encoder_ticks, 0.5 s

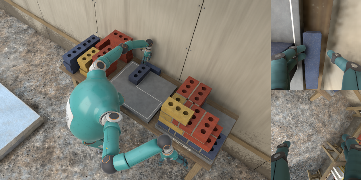R joints 101 134 -60 105 -79 97 -155, 306 -598 464, 26 -25 -93, 85 -39 35, 126, tips 0 -75 146, 12 74 147, -12 74 147. L joints 83 61 -81 32 -74 75 22, 578 522 79, -2 -2 -100, 82 58 -3, 54, tips 0 38 145, 12 -33 145, -12 -33 145. Torso joints 436. Base. Camera -59 -910 1704, 21 56 -80, 95 -30 4
3202,3569,1363,3242,1154,3153,286,126,0,-75,146,12,74,147,-12,74,147,2992,2745,1129,2417,1202,2901,2303,54,0,38,145,12,-33,145,-12,-33,145,436,0,0,2048

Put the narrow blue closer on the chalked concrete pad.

3203,3569,1367,3241,1154,3156,286,126,0,-75,146,12,74,147,-12,74,147,3020,2802,1121,2533,1175,2893,2377,60,0,38,145,12,-38,147,-12,-38,147,436,0,0,2048
